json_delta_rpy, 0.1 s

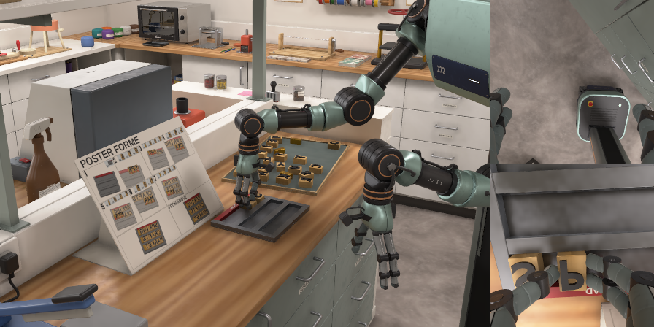R 598 -263 30, 1 2 -100, 72 69 2, 26, tips 0 -22 145, 12 21 147, -12 21 147. L 497 282 107, 0 0 -100, 0 -100 0, 126, tips 0 75 145, 12 -74 147, -12 -74 147. Base. Camera 1085 1268 760, -28 -89 -36, -95 30 0

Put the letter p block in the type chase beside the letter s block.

{"right": {"grip": 0.22, "thumb": {"thumb_x": 0.0, "thumb_y": -1.1, "thumb_z": 0.1}, "index": {"index_x": 0.0, "index_y": 3.0, "index_z": 0.0}, "middle": {"middle_x": 0.0, "middle_y": 3.1, "middle_z": 0.0}}}
